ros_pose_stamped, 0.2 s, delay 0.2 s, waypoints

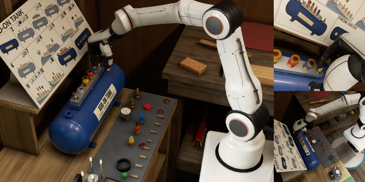R 669 -278 245, -1 0 -100, 90 -43 -1, 29, tips 21 31 176, 22 100 178, 9 62 105, -14 57 93, -31 55 84. Base. Camera 188 1088 1263, 18 -76 -63, -97 -24 1
pose: {position: {x: 0.6689, y: -0.2781, z: 0.2452}, orientation: {x: -0.845, y: -0.534, z: 0.004, w: 0.003}}
gripper: {position: 0.0290}
thumb: {thumb_x: 0.0212, thumb_y: 0.0307, thumb_z: 0.1762}
index: {index_x: 0.0219, index_y: 0.1001, index_z: 0.1783}
middle: {middle_x: 0.0088, middle_y: 0.0620, middle_z: 0.1054}
ring: {ring_x: -0.0137, ring_y: 0.0571, ring_z: 0.0933}
little: {little_x: -0.0306, little_y: 0.0554, little_z: 0.0844}
base: {forward: 0.0000, left: 0.0000, turn_left: 0.000}

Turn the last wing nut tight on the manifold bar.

pose: {position: {x: 0.6590, y: -0.3010, z: 0.2452}, orientation: {x: -0.854, y: -0.520, z: 0.002, w: -0.002}}
gripper: {position: 0.0313}
thumb: {thumb_x: 0.0211, thumb_y: 0.0315, thumb_z: 0.1770}
index: {index_x: 0.0211, index_y: 0.1049, index_z: 0.1785}
middle: {middle_x: 0.0091, middle_y: 0.0622, middle_z: 0.1049}
little: {little_x: -0.0303, little_y: 0.0554, little_z: 0.0845}
base: {forward: 0.0000, left: -0.0002, turn_left: 0.000}
